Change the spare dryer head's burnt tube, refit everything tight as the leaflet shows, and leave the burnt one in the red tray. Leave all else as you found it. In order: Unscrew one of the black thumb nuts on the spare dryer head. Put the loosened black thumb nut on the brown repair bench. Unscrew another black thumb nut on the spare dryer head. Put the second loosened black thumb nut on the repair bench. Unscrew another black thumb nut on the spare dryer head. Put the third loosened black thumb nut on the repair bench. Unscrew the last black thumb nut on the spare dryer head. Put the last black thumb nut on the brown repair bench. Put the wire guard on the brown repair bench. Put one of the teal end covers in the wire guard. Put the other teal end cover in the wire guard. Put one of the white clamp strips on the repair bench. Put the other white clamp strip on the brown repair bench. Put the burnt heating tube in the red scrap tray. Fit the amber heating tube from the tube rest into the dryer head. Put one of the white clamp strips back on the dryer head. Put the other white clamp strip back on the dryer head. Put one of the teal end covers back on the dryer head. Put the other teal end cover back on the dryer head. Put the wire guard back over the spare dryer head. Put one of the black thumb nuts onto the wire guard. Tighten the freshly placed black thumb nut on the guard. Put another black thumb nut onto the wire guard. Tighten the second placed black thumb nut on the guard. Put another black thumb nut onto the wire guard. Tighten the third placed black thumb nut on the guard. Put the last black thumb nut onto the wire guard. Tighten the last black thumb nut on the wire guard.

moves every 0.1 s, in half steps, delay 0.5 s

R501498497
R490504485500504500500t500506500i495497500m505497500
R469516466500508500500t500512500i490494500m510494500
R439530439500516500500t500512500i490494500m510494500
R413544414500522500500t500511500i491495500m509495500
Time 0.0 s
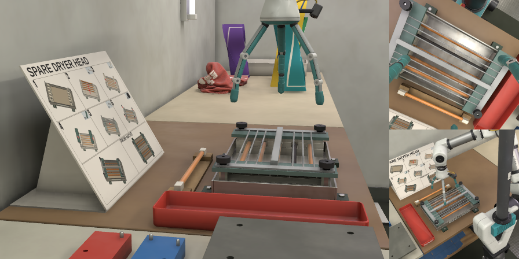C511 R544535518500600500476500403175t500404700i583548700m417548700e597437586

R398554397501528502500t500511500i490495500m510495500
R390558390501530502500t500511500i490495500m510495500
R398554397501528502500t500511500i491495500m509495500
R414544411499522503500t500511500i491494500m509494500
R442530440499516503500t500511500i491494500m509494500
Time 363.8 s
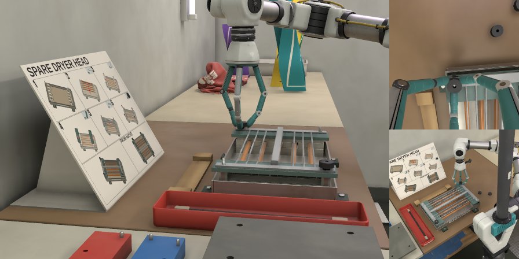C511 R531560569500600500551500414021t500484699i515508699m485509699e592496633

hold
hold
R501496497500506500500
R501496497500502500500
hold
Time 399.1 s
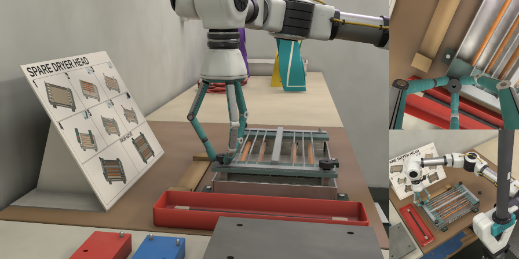C511 R514560489500600500588500453021t500483699i514509699m486509699e559495566

R502498499500606500500
R502498499500558500500
Rt500509498i492493497m509489496
hold
Rt500510497
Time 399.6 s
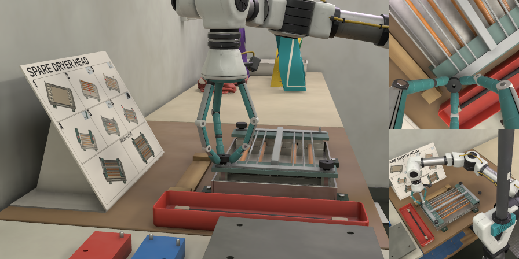C511 R514560489500600500497500400021t500483699i514509699m486509699e559494566

Rt500511497i491493497
R502498499500496500500t500506498i495496498m505494498
R502498499500490500500t500499500i499500500m501500500
R502498499500468500500i501500500m499500500
R502498499500436500500t500498500i502501500m499501500
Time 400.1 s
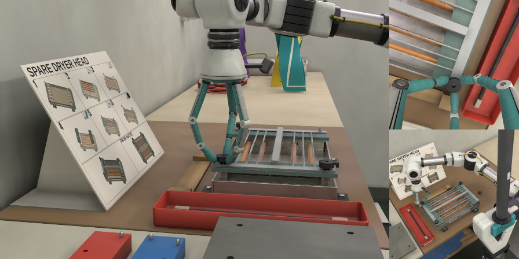C511 R514560489500600500462500408022t500482699i515509699m485509699e559493566

R502498499500402500500t500498500i502500500m498501500
R502498499500374500500t500497500i502500500m498502500
R502498499500358500500i502500500m497501500
R503498496500348500500t500498500m498501500
R503498496500346500500i502501500m498501500
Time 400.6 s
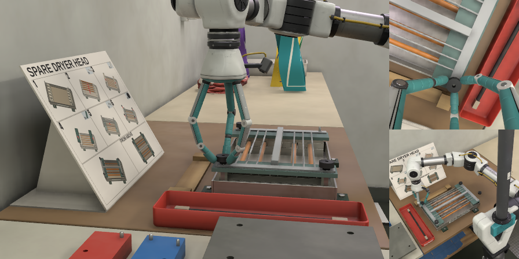C511 R514560489500600500477500403025t500481699i516511699m484509699e559494566

R503498496501344502500t500499500
R502498499501344502500
R502498499500344500500
R502498499500344500500
R502498499500344500500
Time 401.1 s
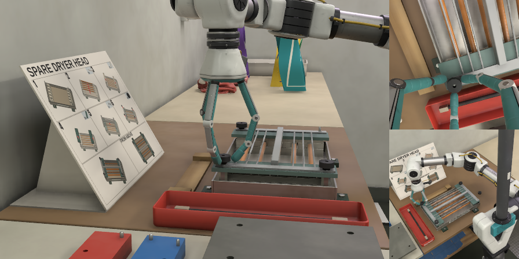C511 R514560489501600500569499427032t500477699i519511699m481511699e559495566

R503498496500344500500
R501498497500346500500
R501498497500346500500
R502498499500344500500
R504498498500344500500
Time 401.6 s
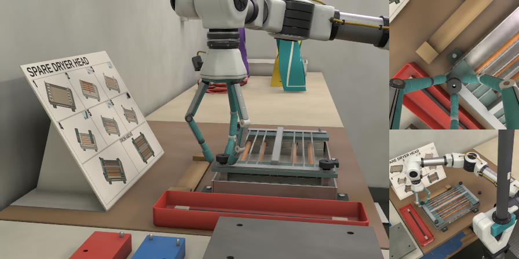C511 R514560489500600500595500530034t500477699i520511699m480512699e559496566

R504498498500344500500
R501500497500344500500
R502500499500344500500
R502498499500344500500
R502498499500344500500
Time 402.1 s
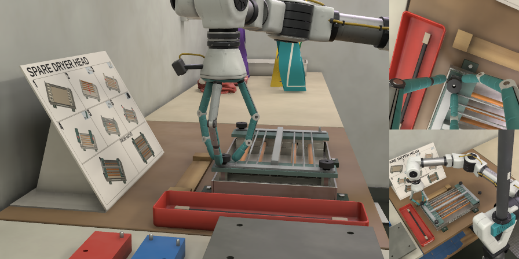C511 R514560489500600500515500599034t500477699i520511699m480512699e559497565

R501498497500344500500
R501498497500346500500
R501498497500346500500
R502498499500344500500
R502498499500370500500
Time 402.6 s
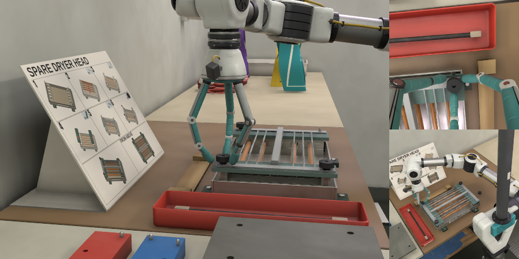C511 R514560489500600500417500556034t500477699i520511699m480512699e559498566

R502498499500418500500
hold
R503498496
hold
hold
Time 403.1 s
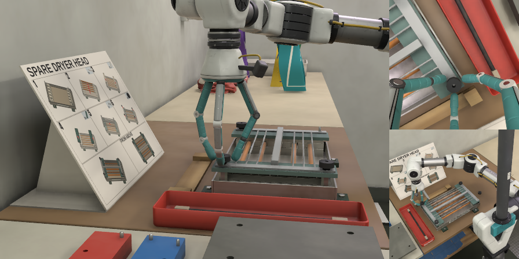C511 R514560489500600500412500453034t500477699i520511699m480512699e559499566

R501498497500502500500t500502500i498499500m502498500
R502498499500506500500t500505500i496498500m504497500
R502498499500514500500
R502498499500524500500t500505500i496498500m504498500
R501498497502548499500t500505500i501500500m504498500
R501498497502574499500t500499500m501500500
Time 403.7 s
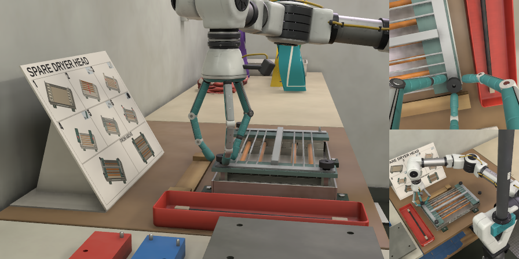C511 R514560489500600500421500439034t500477699i520511699m480512699e559499566

R503500496500608500500t500505498i493496498m505496498
R503500496500632500500t500509497i487493496m510492496
R504498498500646500500t500507498i492496498m506493498
R504498498500652500500t500508498i492495498m507492497
R503498496500654500500t500509497i491494497m509491496
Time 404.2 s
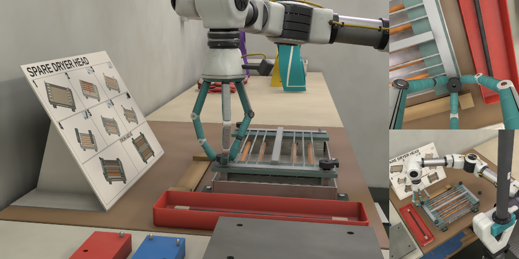C511 R514560489500600500411500455025t500482700i518510700m485510700e559499565

R501498497500656500500t500510497i489492496m511489495
R501498497500656500500t500511496i487491495m512488494
R501498497500656500500t500513496i486490494m514487494
R503498496500656500500i485490494m515487493
R503498496500656500500i486490494
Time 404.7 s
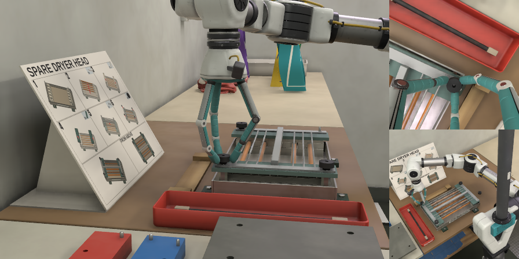C511 R514560489500600500412500547022t500482699i515509699m486510699e559498566

R501498497502656499500
R501498497502656499500m514486493e499504494
R501498497502656499500
R501498497501656502500
R501498497501656502500
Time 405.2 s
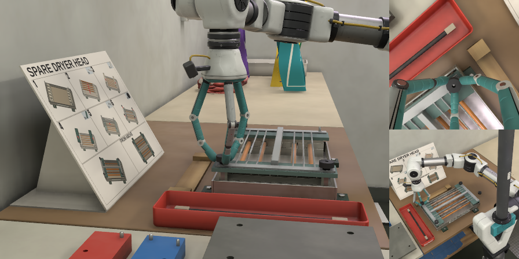C511 R514560489500600500504500600021t500483699i514509699m486509699e559497566

R501498497501656502500
R499498498500656500500
R499498498500656500500
R499498498500656500500i486489494m513486494
R500498500500656500500
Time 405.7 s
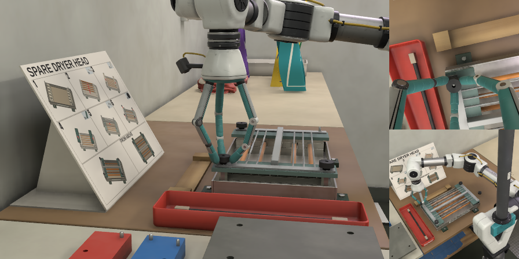C511 R514560489500600500592500540021t500483699i514509699m486509699e559497566

R500498500500656500500
R500498500500656500500
R500498500500656500500
R502498499500648500500
R502498499500606500500
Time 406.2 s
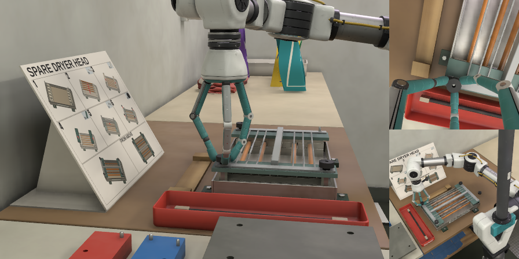C511 R514560489500600500576500435021t500482699i514508699m486509699e559496566

R502498499500558500500
Rt500511497i490491496m510487495
Rt500509497i493493497m507489496
R502498499500502500500
Rt500511496
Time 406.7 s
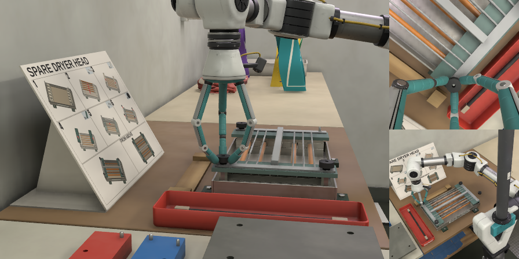C511 R514560489500600500478500403021t500482699i514508699m486509699e559494566

Rt500513496i491492496m510488495
R503498501500496500500t500506498i495496498m505494498
R502498499500490500500t500499500i499500500m500499500
R502498499500468500500i501500500m499500500
R502498499502436499500t500498500i502500500m498501500
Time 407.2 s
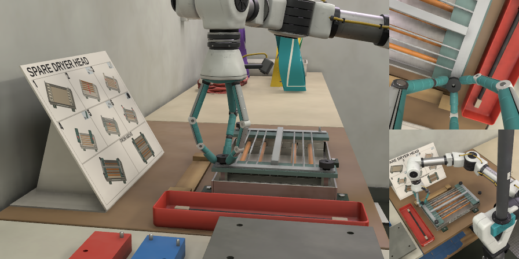C511 R514560489500600500462500408022t500482699i515508699m485508699e559494566

R502498499502402499500t500498500i502500500m498501500
R502498499500374500500t500497500i502500500m498501500
R502498499500358500500t500498500i502500500m498501500
R502498499500348500500i502501500m498501500
R504498498500346500500t500499500i502501500m498501500
R503498496500344500500
